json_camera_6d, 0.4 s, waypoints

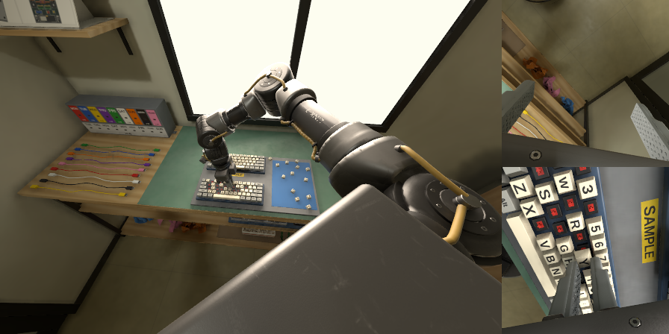R -91 69 740, 15 65 75, 10 -76 64, 13. L -585 166 202, 0 64 77, -84 41 -35, 110. Head -33 50. Camera 1457, 0 -64 -77
{"right": {"position": [-0.091, 0.069, 0.740], "rotation": [-0.984, 0.019, 0.175, 0.099, -0.763, 0.639], "gripper": 0.013}, "left": {"position": [-0.585, 0.166, 0.202], "rotation": [0.539, 0.646, -0.541, -0.842, 0.414, -0.346], "gripper": 0.110}, "head": [-0.569, 0.874]}

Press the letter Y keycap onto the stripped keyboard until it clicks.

{"right": {"position": [-0.091, 0.074, 0.746], "rotation": [-0.983, 0.013, 0.181, 0.108, -0.762, 0.639], "gripper": 0.003}, "left": {"position": [-0.584, 0.166, 0.202], "rotation": [0.540, 0.645, -0.540, -0.842, 0.414, -0.346], "gripper": 0.110}, "head": [-0.568, 0.874]}
